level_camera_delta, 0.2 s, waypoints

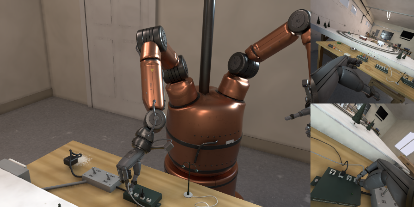R -72 558 750, 2 96 -27, -79 -14 -59, 0, tips 10 32 104, 14 46 106, 5 38 53, -8 36 47. L 481 422 919, -90 35 -26, -27 3 96, 81, tips 13 10 103, 18 -89 104, 3 -89 105, -11 -90 102. Camera 1358, 0 36 93, 100 0 0

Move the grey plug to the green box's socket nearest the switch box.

R501502500506500509500t504515494i504481492m500500500r500500500 L500500500
